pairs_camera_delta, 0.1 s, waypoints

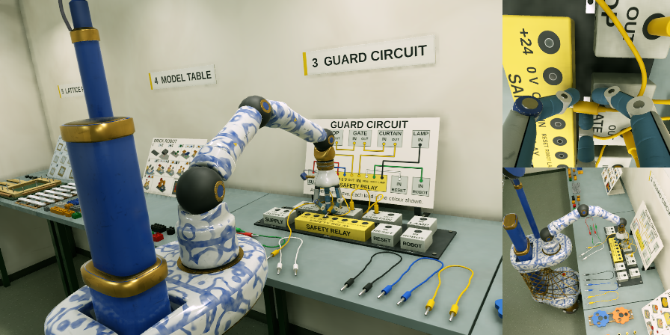R 273 147 1465, 11 96 24, 92 -19 35, 18, tips 0 -17 147, 15 8 147, -15 9 147. Base. Camera 1322, -12 -96 -24

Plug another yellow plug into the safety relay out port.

position x=+0 y=+3 z=+0 rotation rx=-0.3 ry=-0.1 rz=-0.8 grip=-18 thumb thumb_x=+0 thumb_y=+11 thumb_z=-4 index index_x=-11 index_y=-6 index_z=-6 middle middle_x=+14 middle_y=-8 middle_z=-7 | base forward=+0 left=+0 turn_left=+0.0
